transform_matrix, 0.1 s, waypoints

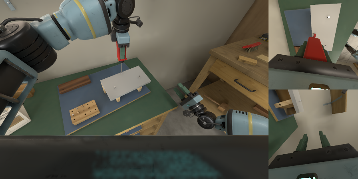R 470 -250 154, 84 51 19, -17 -9 98, 40. L 568 65 310, 16 11 -98, -94 -27 -19, 42. Base. Head 0 50. Camera 95 0 583, 64 0 -77, 0 -100 0
right matrix: -0.517 -0.170 0.839 0.470 0.856 -0.092 0.509 -0.250 -0.009 0.981 0.193 0.154; gripper: 0.040
left matrix: 0.290 -0.943 0.164 0.568 -0.955 -0.275 0.110 0.065 -0.058 -0.188 -0.980 0.310; gripper: 0.042
base: 0.000 0.000 0.000
head: -0.001 0.873

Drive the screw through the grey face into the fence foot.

right matrix: -0.516 -0.170 0.839 0.471 0.857 -0.100 0.506 -0.249 -0.002 0.980 0.198 0.153
left matrix: 0.300 -0.940 0.163 0.569 -0.953 -0.286 0.104 0.066 -0.051 -0.186 -0.981 0.301; gripper: 0.032
base: 0.000 0.000 0.001
